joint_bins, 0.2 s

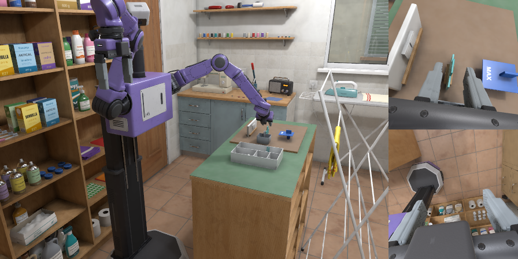R joints 161 -16 -68 84 70 -128 -16, 340 -468 534, 0 0 -100, 0 -100 0, 94. L joints 122 25 -5 79 84 61 111, 529 592 114, -3 74 -67, 100 4 -1, 36. Torso joints 825. Base. Camera 956 -1131 690, -45 83 -33, 88 47 -2

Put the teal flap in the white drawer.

128 128 128 128 128 128 127 255 120 133 129 122 124 120 132 97 128 128 128 128
